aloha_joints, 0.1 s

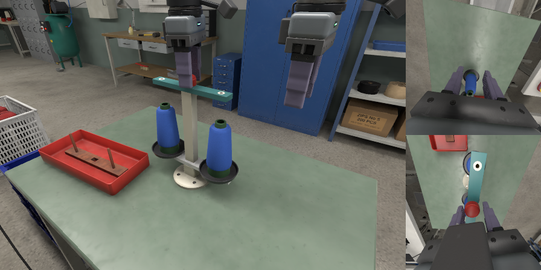R joints 26 -13 -18 65 -31 -94 135, 518 17 1027, 0 3 -100, -99 -14 0, 44. L joints 21 -2 8 78 -30 -100 -76, 545 244 1036, 0 0 -100, 99 -16 0, 46. Torso joints 683. Base. Camera 930 254 1171, -76 -38 -52, -45 90 -1
[0.373, -0.035, 0.141, 1.353, -0.527, -1.746, -1.328, 0.49, 0.447, -0.232, -0.313, 1.136, -0.548, -1.633, 2.362, 0.46, 0.683, 0.000, 0.000, 0.000]

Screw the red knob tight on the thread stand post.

[0.374, -0.035, 0.141, 1.353, -0.526, -1.746, -1.328, 0.49, 0.464, -0.235, -0.296, 1.111, -0.628, -1.632, 2.238, 0.46, 0.683, 0.000, 0.000, 0.000]
